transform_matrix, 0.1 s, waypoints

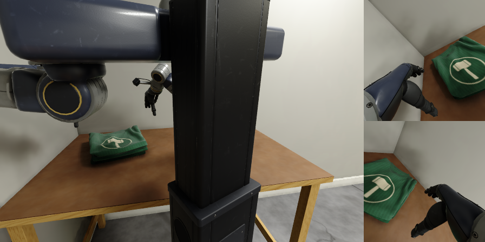R 497 -113 1063, 14 -2 -99, 99 -8 15, 96, tips 15 -12 123, 21 106 124, 4 106 125, -13 107 122, -28 104 102. L 523 224 1062, 14 -1 -99, -99 8 -14, 96, tips 15 12 123, 22 -106 124, 4 -106 126, -13 -107 122, -28 -104 102. Base. Camera -343 216 1275, 81 -50 -30, -53 -85 -2
right matrix: 0.082 0.986 0.144 0.497 0.997 -0.080 -0.017 -0.113 -0.005 0.145 -0.989 1.063; gripper: 0.096; thumb: 0.015 -0.012 0.123; index: 0.021 0.106 0.124; middle: 0.004 0.106 0.125; ring: -0.013 0.107 0.122; little: -0.028 0.104 0.102
left matrix: -0.080 -0.987 0.139 0.523 -0.997 0.079 -0.013 0.224 0.002 -0.140 -0.990 1.062; gripper: 0.096; thumb: 0.015 0.012 0.123; index: 0.022 -0.106 0.124; middle: 0.004 -0.106 0.126; ring: -0.013 -0.107 0.122; little: -0.028 -0.104 0.102
base: 0.000 0.000 0.000

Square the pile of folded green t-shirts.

done
